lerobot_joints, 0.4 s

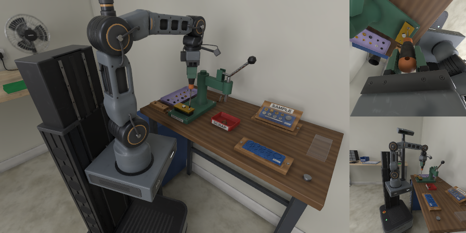R joints -61 -8 105 1 83 42, 218 293 1073, -1 1 -100, 32 -95 -1, 33. Torso joints 385. Base. Camera 400 -472 1345, -27 80 -53, 95 32 -1
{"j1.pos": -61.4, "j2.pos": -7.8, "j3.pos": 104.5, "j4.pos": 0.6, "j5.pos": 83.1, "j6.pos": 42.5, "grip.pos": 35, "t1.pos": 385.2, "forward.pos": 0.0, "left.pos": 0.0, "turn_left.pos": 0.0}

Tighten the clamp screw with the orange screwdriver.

{"j1.pos": -62.1, "j2.pos": -7.6, "j3.pos": 104.4, "j4.pos": 0.4, "j5.pos": 83.2, "j6.pos": -10.2, "grip.pos": 0, "t1.pos": 385.2, "forward.pos": 0.0, "left.pos": 0.0, "turn_left.pos": 0.0}
